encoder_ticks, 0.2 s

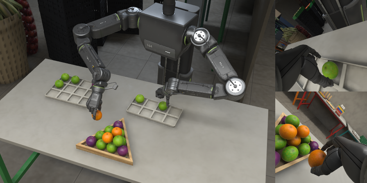R joints 84 34 -102 97 46 -55 65, 582 -79 134, 4 -3 -100, 96 27 3, 32, tips 13 8 105, 13 66 105, 5 38 53, -8 34 48, -18 34 44. L joints 45 60 -82 135 82 -59 -55, 236 111 73, 0 0 -100, 51 86 0, 47, tips 13 1 105, 12 -80 105, 5 -37 62, -8 -33 55, -18 -33 50. Torso joints 781. Base. Camera 1379 689 1191, -64 -42 -64, -56 83 1
3001,2431,888,3157,2566,1417,2789,32,13,8,105,13,66,105,5,38,53,-8,34,48,-18,34,44,2559,2731,1120,3589,2977,1372,1428,47,13,1,105,12,-80,105,5,-37,62,-8,-33,55,-18,-33,50,781,0,0,2048

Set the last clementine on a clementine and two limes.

2979,2282,899,3035,2561,1342,2909,16,15,20,104,13,56,104,5,37,53,-8,35,48,-18,35,43,2559,2731,1120,3590,2977,1372,1428,47,12,2,105,12,-80,105,5,-37,62,-8,-33,55,-18,-33,50,780,0,0,2048
